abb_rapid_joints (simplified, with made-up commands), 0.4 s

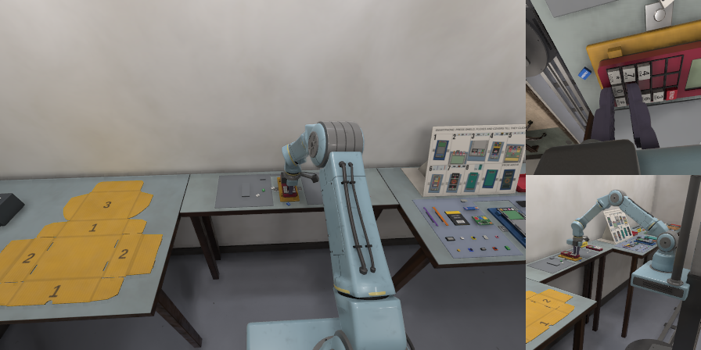R joints 0 55 5 82 -20 50 -95, 659 34 848, -1 -1 -100, 100 0 -1, 14. Torso joints 543. Camera 23 181 1536, 73 -4 -68, -5 -100 0
MoveAbsJ [-0.2,55.4,5.4,82.4,-20.3,50.1,-94.9], v10, fine, tool0;
g_MoveTo 14.4;
Set_torso [542.7];

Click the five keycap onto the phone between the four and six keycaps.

MoveAbsJ [1.2,53.1,4.7,82.1,-19.8,53.0,-94.2], v80, fine, tool0;
